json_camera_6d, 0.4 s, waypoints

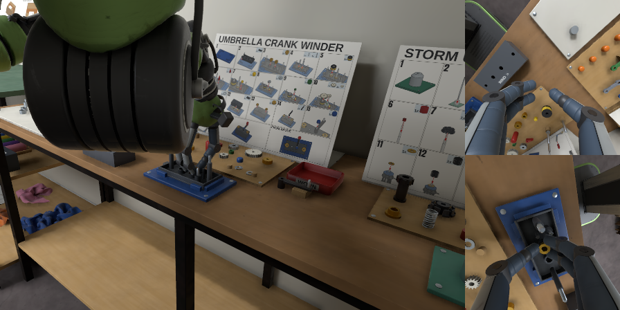R -77 22 656, -18 96 23, -71 4 -70, 7, tips 0 -13 145, 12 10 147, -12 12 147. L -293 -134 819, -5 93 37, -9 -37 92, 20, tips 0 19 145, 12 -18 147, -12 -18 147. Base. Camera 302, 5 -93 -37
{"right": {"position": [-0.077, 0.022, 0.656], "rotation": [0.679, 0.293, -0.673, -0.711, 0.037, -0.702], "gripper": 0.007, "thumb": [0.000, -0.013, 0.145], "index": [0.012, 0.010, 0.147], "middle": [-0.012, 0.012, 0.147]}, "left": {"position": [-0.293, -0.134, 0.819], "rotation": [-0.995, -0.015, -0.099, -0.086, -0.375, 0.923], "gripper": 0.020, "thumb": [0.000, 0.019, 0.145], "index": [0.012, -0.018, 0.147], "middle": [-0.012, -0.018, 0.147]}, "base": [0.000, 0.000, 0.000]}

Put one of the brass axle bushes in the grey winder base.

{"right": {"position": [-0.079, 0.026, 0.654], "rotation": [0.678, 0.293, -0.675, -0.732, 0.180, -0.657], "gripper": 0.000, "thumb": [0.000, -0.007, 0.143], "index": [0.012, 0.005, 0.145], "middle": [-0.012, 0.006, 0.145]}, "left": {"position": [-0.293, -0.134, 0.819], "rotation": [-0.995, -0.015, -0.099, -0.086, -0.375, 0.923], "gripper": 0.021, "thumb": [0.000, 0.019, 0.146], "index": [0.012, -0.019, 0.147], "middle": [-0.012, -0.019, 0.147]}, "base": [0.000, 0.000, 0.000]}
